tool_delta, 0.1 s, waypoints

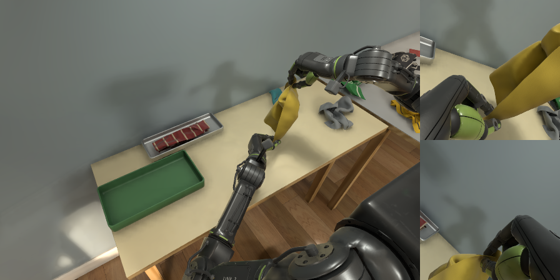R 244 446 638, -21 90 37, -62 -42 67, 0, tips 16 40 123, 16 55 125, 7 45 63, -10 43 56, -22 42 51. L 215 651 591, 81 34 47, 50 -1 -87, 0, tips 16 -39 125, 18 -52 126, 6 -43 64, -10 -41 57, -21 -40 52. Base. Camera 1515, -2 74 68, 100 2 0

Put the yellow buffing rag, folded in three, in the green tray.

R499500500500500500500t500507498i501494497m500500500r500500500l501499501 L500500499500499500501t500485495i502514494m500499499r500500500l500500500 B500499500
